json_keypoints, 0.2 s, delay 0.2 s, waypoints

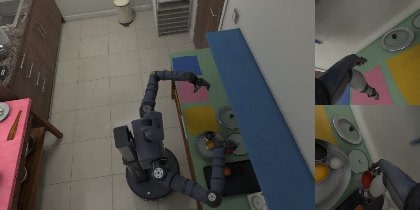R 563 -153 911, 11 -24 -97, 91 42 0, 38, tips 15 10 125, 15 81 126, 6 45 63, -10 43 56, -22 41 51. L 530 340 953, 0 0 -100, -100 0 0, 96, tips 15 12 123, 21 -106 124, 4 -106 125, -13 -107 122, -28 -104 102. Base. Camera 52 -527 2378, 7 50 -86, 97 -23 -6
{"right": {"points": [549.5, -124.9, 1026.4, 536.5, -165.6, 910.6, 589.0, -141.2, 910.6], "thumb": [15.0, 10.5, 124.5], "index": [15.2, 81.3, 125.8], "middle": [6.1, 45.4, 62.7], "ring": [-9.9, 42.9, 55.7], "little": [-21.7, 41.3, 50.9]}, "left": {"points": [530.2, 339.7, 1072.8, 472.1, 339.7, 952.8, 588.1, 339.7, 952.7], "thumb": [15.1, 12.0, 123.1], "index": [21.1, -105.7, 124.2], "middle": [4.0, -106.2, 125.3], "ring": [-12.5, -106.9, 121.5], "little": [-28.1, -104.4, 102.2]}, "base": [0.0, 0.0, 0.000]}

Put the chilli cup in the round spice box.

{"right": {"points": [509.9, -85.0, 1021.7, 502.8, -121.8, 905.7, 541.6, -103.7, 905.5], "thumb": [15.3, 24.2, 123.5], "index": [16.2, 67.6, 124.6], "middle": [6.1, 44.1, 63.8], "ring": [-10.0, 42.4, 55.8], "little": [-21.3, 41.3, 50.9]}, "left": {"points": [529.9, 339.6, 1072.9, 471.8, 339.6, 952.9, 587.8, 339.6, 952.8]}}
